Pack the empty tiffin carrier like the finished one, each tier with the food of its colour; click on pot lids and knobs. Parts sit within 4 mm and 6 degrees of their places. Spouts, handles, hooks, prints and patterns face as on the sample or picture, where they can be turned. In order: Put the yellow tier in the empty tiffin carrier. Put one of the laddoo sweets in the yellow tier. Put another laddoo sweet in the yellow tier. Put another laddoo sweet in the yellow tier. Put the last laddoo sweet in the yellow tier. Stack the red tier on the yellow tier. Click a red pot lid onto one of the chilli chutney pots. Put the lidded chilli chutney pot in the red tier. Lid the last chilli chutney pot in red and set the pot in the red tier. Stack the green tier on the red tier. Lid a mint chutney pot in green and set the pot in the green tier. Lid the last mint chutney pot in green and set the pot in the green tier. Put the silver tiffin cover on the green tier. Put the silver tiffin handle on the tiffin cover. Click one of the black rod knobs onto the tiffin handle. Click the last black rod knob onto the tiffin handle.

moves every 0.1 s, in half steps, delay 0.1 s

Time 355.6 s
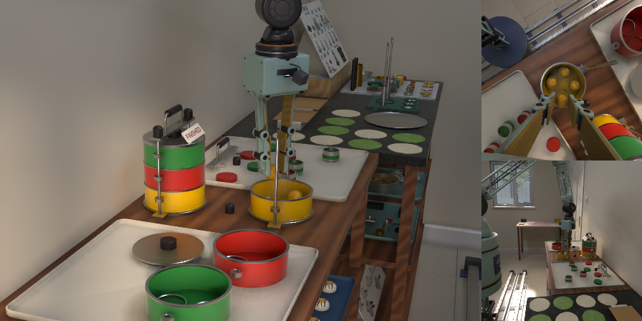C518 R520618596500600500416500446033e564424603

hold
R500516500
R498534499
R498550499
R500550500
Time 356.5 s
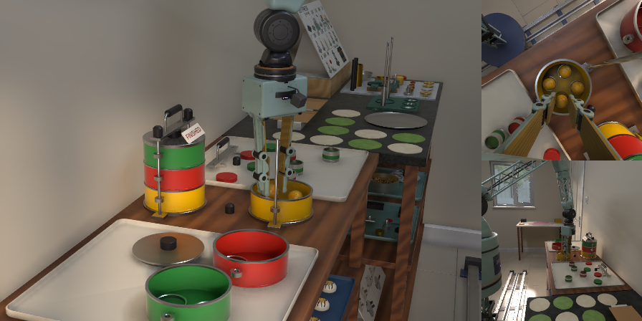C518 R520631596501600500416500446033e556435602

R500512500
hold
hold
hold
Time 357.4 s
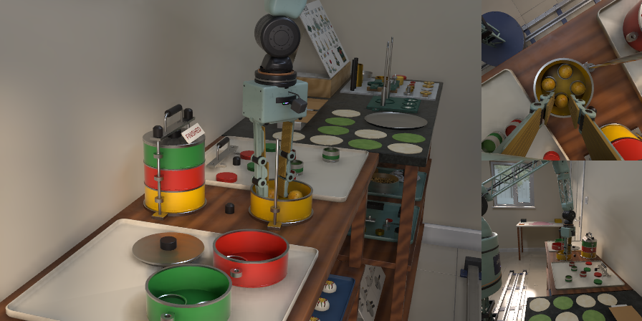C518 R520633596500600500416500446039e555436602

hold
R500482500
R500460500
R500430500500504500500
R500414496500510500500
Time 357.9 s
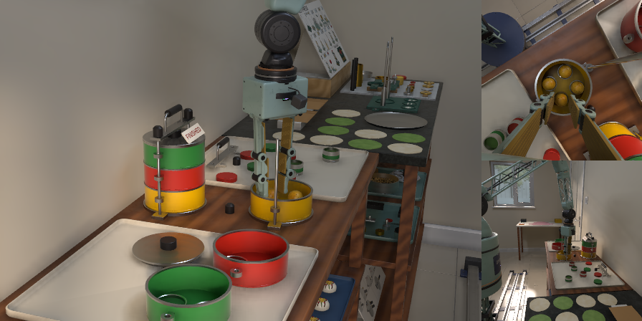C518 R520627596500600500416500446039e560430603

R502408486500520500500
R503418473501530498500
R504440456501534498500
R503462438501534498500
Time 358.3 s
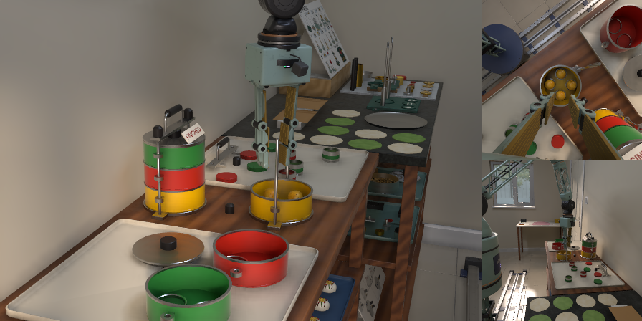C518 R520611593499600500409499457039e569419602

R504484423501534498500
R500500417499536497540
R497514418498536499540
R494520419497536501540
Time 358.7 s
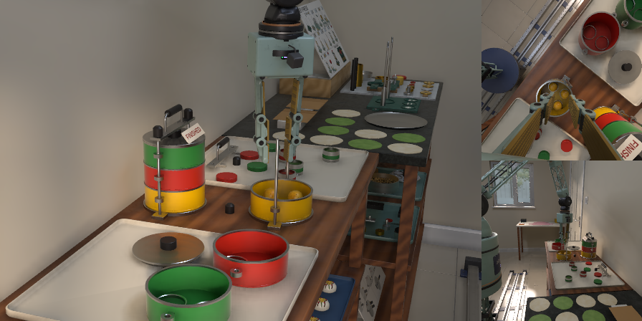C518 R520607577500600501401500485039e573418589

R491524417497536501540
R490526419498536499540
R487526420497536501540
R487524420497536501540
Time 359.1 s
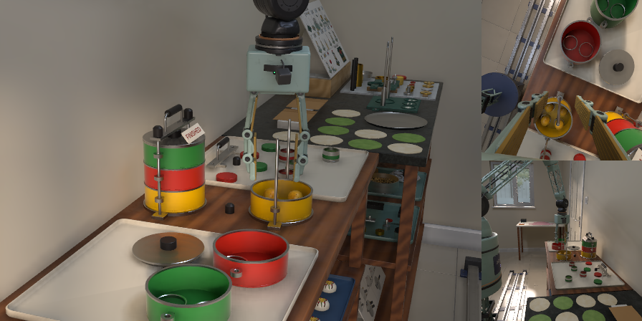C518 R518612560501600501401501512088e571424577

R485524421497534501540
R481526419497532501540
R479528410497524501529
R473526403497514503500
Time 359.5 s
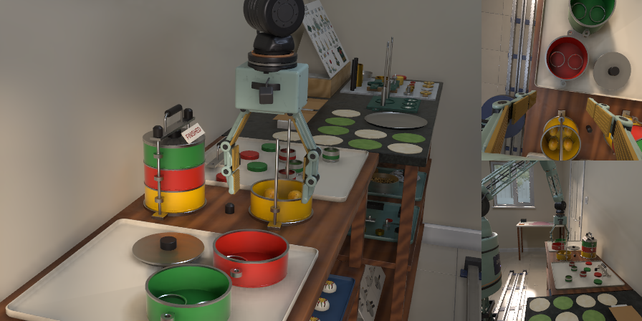C518 R515617543501600501407500536145e569432566

R470524404497506503500
R468520414
R474518434
R482516457
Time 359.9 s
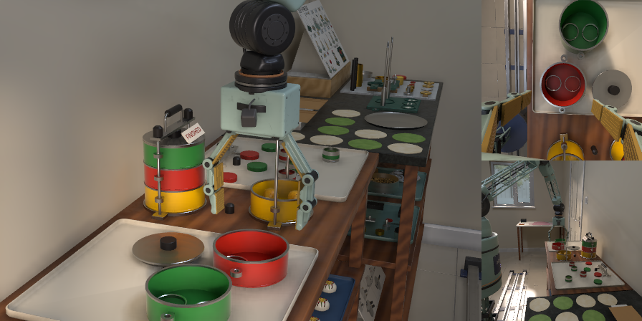C518 R509621523501600501409500540153e568442555

R489508480
hold
hold
hold
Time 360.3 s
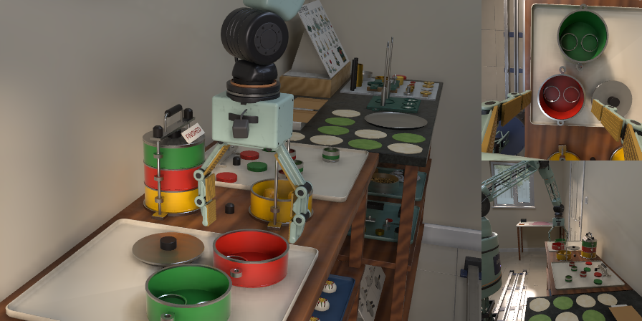C518 R507623520500600501408500540153e567443554

R500500500500500500500
hold
hold
hold
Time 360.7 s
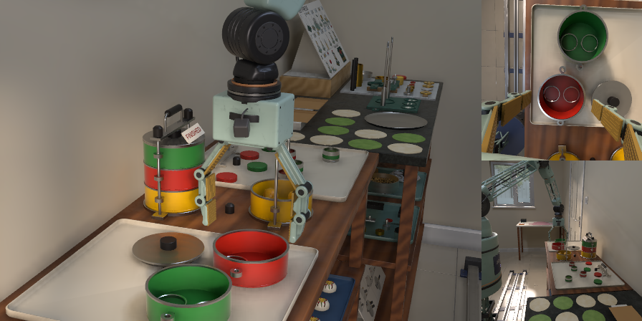C518 R507623520500600500408500540153e567443554

R500512500
R500526500
R500540500
R502542501
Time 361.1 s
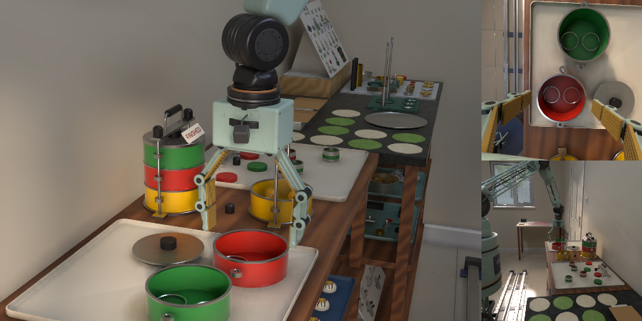C518 R507627520500600500408500540153e566445553

R500538500
R500530500
R500516500
hold
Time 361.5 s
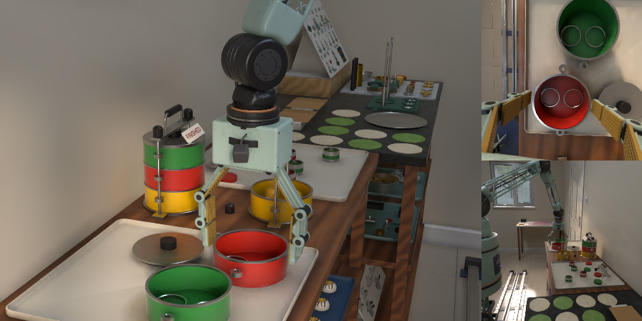C518 R507634520500600500408500540153e563451552

hold
R500500500500500500474
hold
hold
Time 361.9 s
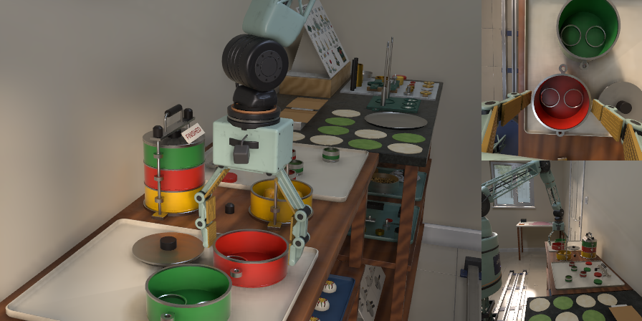C518 R507634520500600500408500540152e563451552

hold
hold
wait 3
R500480500
R500458500
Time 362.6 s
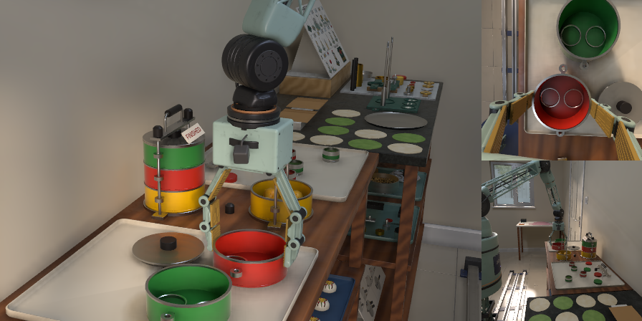C518 R507634520500600500408500540136e563451552

R500426500
R500408500
R500394500
R502388501
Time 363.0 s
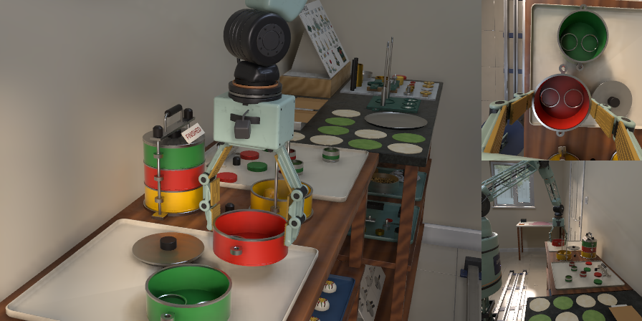C518 R507618520499600500408500540136e570437556

R501390507
R504392521501498498500
R507404544
R511418568501496498500
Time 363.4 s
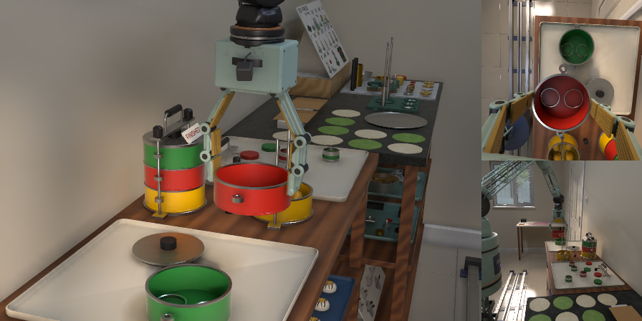C518 R508598521499600500408499539136e577426561

R514438587501496498500
R517454599501496498500
R517468606501496498500
R518478608503496497500
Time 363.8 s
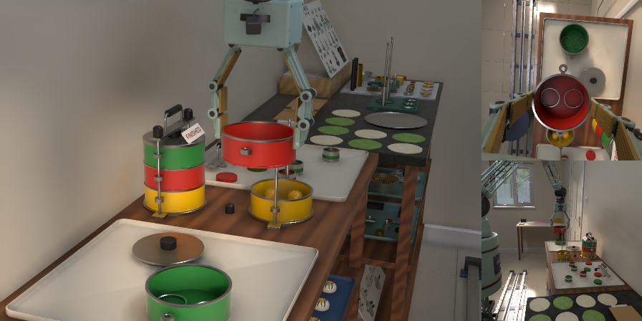C518 R511583541499600499407499536136e585410577

R519488611503496497500
R519492611503496497500
R518494613503494497500
R519498611
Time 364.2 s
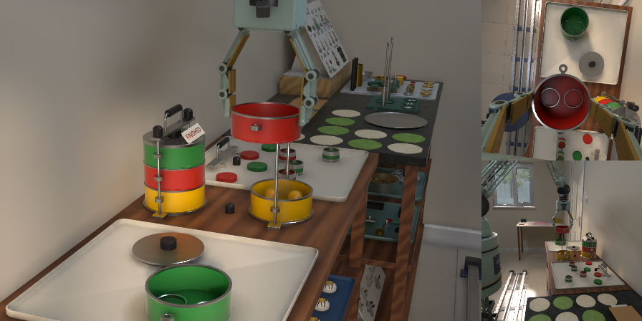C518 R515580564499600498406500533136e587404591

R517502606504496500500
R516506597
R513510574
R508512547
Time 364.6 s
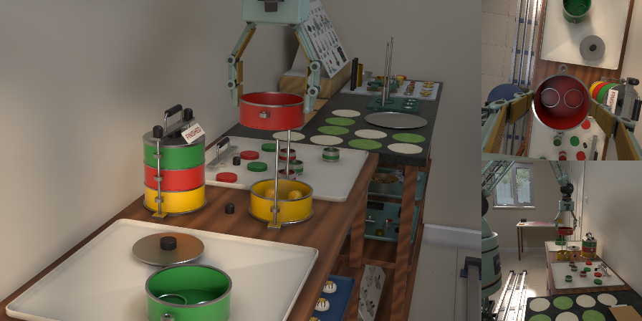C518 R518581583499600499405500531136e588402600

R504510521503498497500
hold
hold
hold
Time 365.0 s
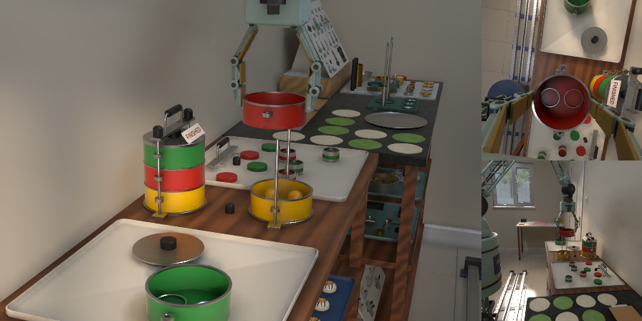C518 R519582589500600500405500530136e587402603

hold
hold
hold
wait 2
R515502500
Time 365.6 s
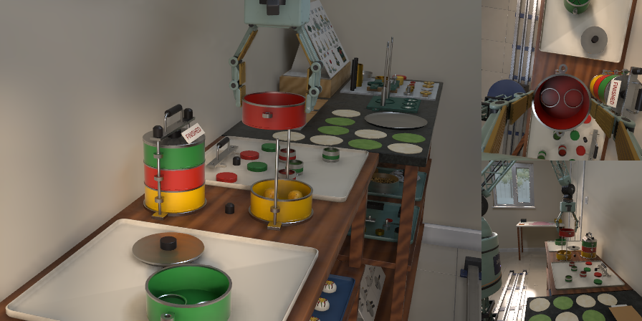C518 R519582589500600500405500530136e587402603

R530506500
R530518500
R520530500
R506540501
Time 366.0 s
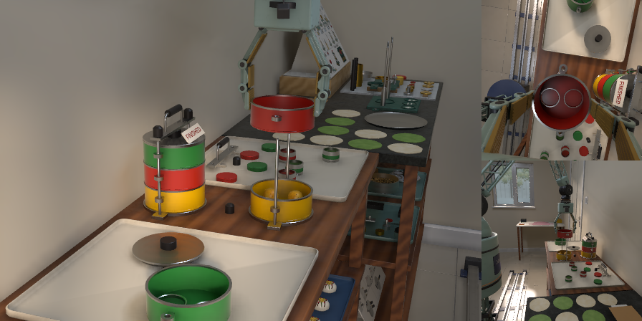C518 R524586589499600500405499530136e587402602

R503540499
R498532499
R500524500
R500520500
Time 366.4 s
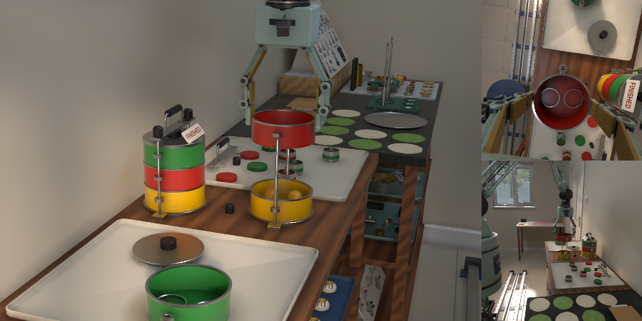C518 R524594589501600500405500530136e582407601

R500518500
R500512500
hold
hold
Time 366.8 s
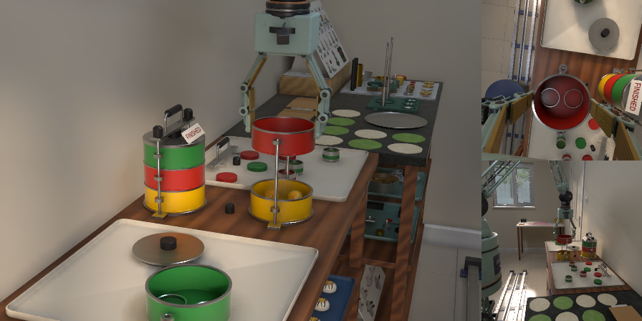C518 R525596589500600500405500530136e580408601

R500498500
R500502500
R500514500
R500530500
R500550500
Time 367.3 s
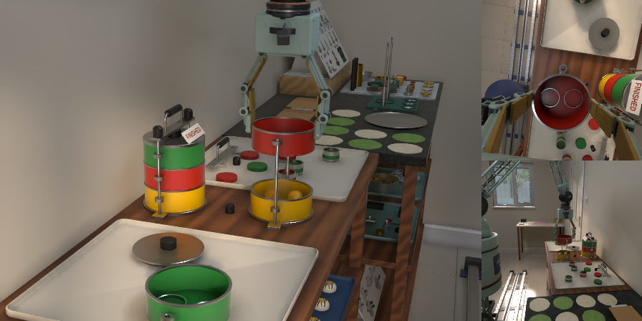C518 R525597589500600500405500530136e579409600

R500564500
R500572500
R500568500
R500552500
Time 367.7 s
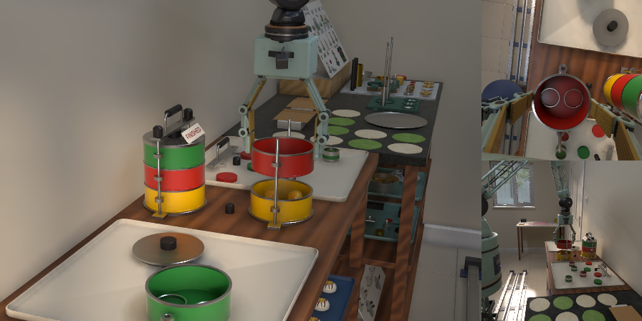C518 R525610589501600500405501530136e571418599

R500538500
R500524500
R502518501
hold
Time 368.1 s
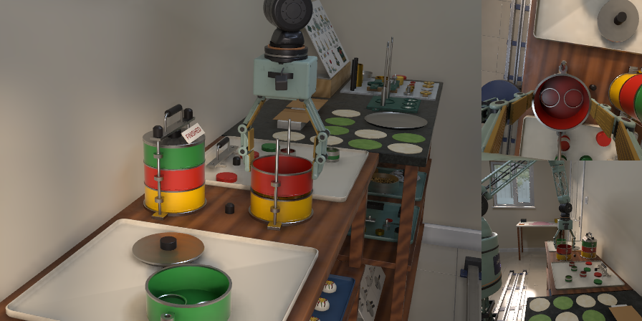C518 R524619589500600500405500530136e565424597

hold
hold
hold
R500500500500500500514
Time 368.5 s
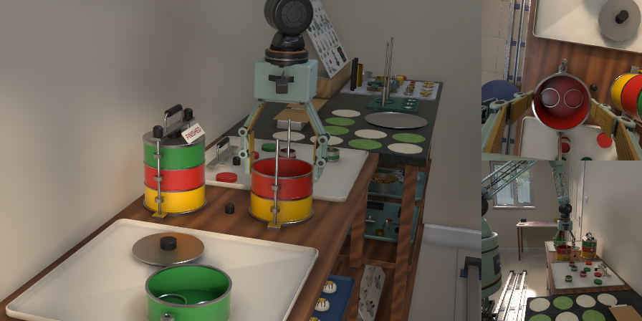C518 R525620589500600500405500530135e564425597

hold
hold
hold
hold
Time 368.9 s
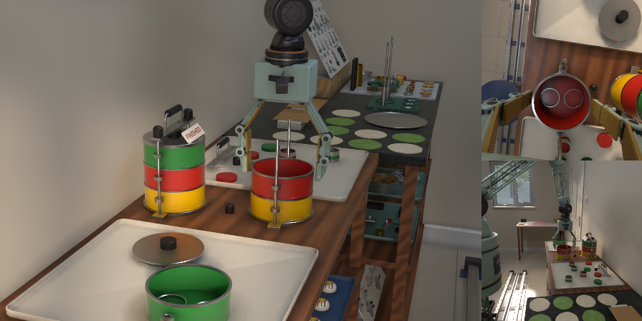C518 R525620589500600500405500530150e564425597

hold
R500482500
R500466504
R503458523500496500500
R504466545500492500500
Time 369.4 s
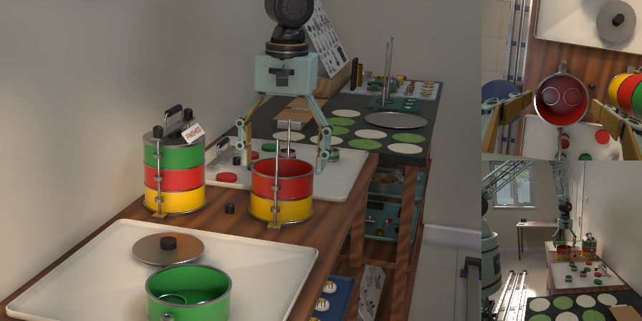C518 R525615591500600500404500529150e568421599

R502476575500482500500
R503486597500472500500
R500500609501466498500
R497506610501466498460
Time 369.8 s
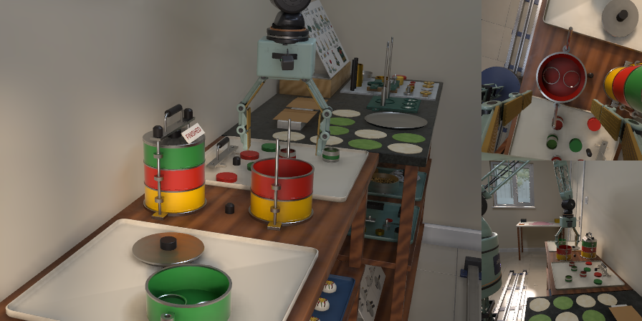C518 R525612609500600499401500511150e569417614

R494510609503466499460
R493514610503464499460
R491518610502464501460
R487522608504464502460
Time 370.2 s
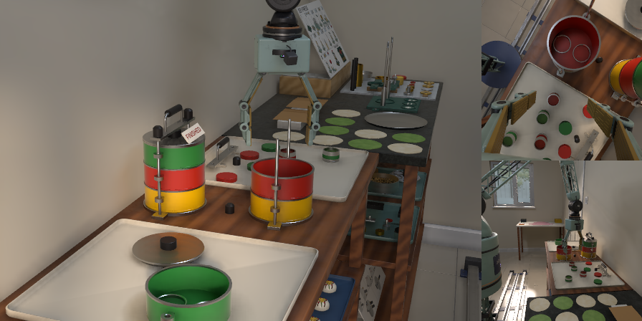C518 R524614632500600498401500485118e566420631

R483524608504464502460
R479524607504464500463
R477524606504466500500
R474526604504466502500
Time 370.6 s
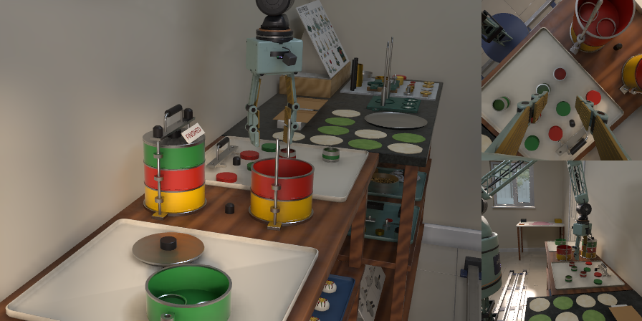C518 R520619654501600498408500460067e564425647

R470528603504464502500
R468532602504464502500
R463532593504470502500
R465530583504478502500
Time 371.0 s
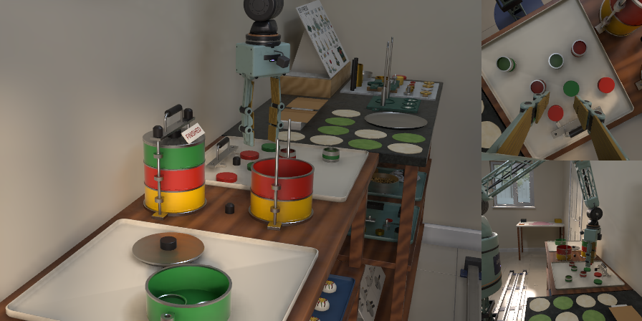C518 R514624673501600498420499440067e562431659

R469528561504486502500
R479524539
R488514517
R496504505
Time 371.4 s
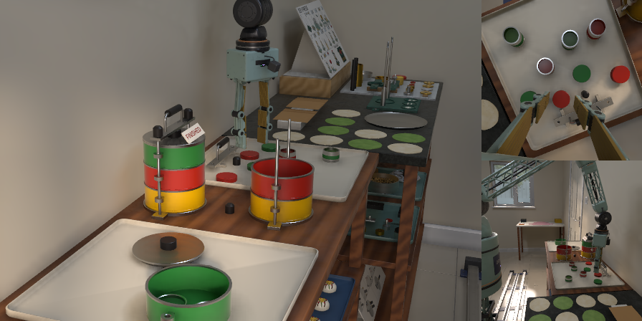C518 R509630685501600498425500434067e558440668

hold
hold
hold
hold
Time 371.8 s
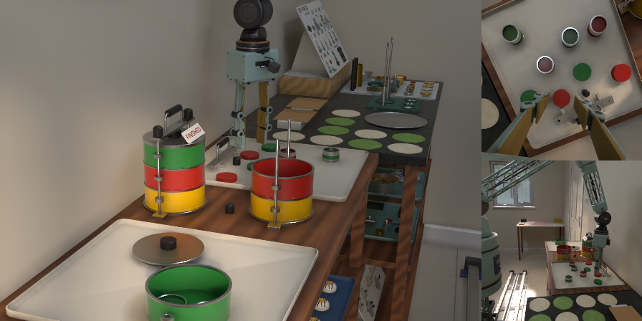C518 R509630685500600500425500434067e558440668

hold
R500516500
R500532500
R500540500
R498532499
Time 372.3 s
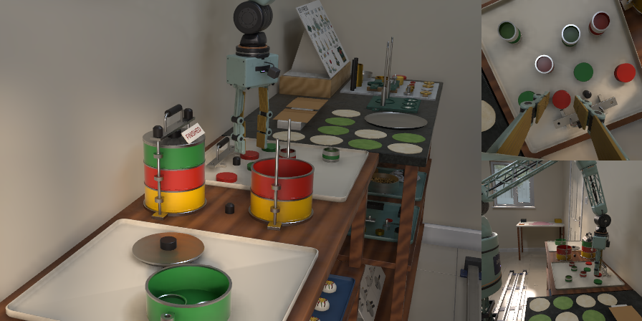C518 R509635685501600500425500434067e556444669

R500520500
hold
hold
R500498500502498501477
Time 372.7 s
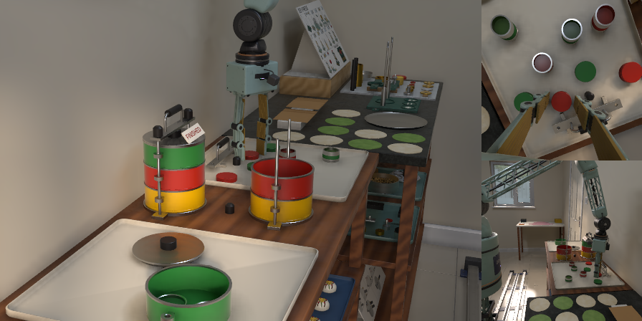C518 R509638685500600500425500434067e555446669

hold
R501498498500500500500
hold
R500500500
